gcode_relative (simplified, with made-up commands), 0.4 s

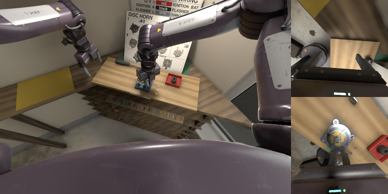R 508 -53 76, 0 0 -100, 37 -93 0, 15. L 625 248 114, 0 0 -100, 92 -40 0, 110. Base. Camera 124 -5 591, 50 -5 -86, -9 -100 0

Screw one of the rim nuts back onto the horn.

T1 G91 G1 X0.1 Y0.3 Z0.4 A0.0 B0.1 C46.0 S15.0
T2 G91 G1 X-0.1 Y-0.3 Z0.1
